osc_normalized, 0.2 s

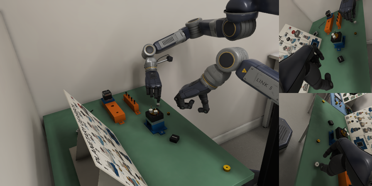R 386 -388 51, 0 0 -100, 34 94 1, 9, tips 15 30 124, 15 64 126, 7 43 74, -10 40 66, -21 39 60. L 434 -60 171, 0 0 -100, -57 82 0, 27, tips 16 -18 107, 16 -76 108, 6 -44 74, -10 -40 66, -22 -39 60. Base. Camera 846 462 607, -35 -81 -47, -90 44 -9

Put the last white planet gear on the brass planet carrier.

[-0.022, -0.039, -0.045, -0.001, 0.007, 0.104, 0.82, 0.000, 0.000, 0.000, 0.000, 0.000, 0.000, 0.000, 0.000, 0.000, 0.000, 0.000, 0.000, 0.000, 0.000, 0.000, 0.000, 0.000, 0.000, 0.000, 0.000, 0.000, 0.44, 0.000, 0.000, 0.000, 0.000, 0.000, 0.000, 0.000, 0.000, 0.000, 0.000, 0.000, 0.000, 0.000, 0.000, 0.000, 0.000, 0.000, 0.000]
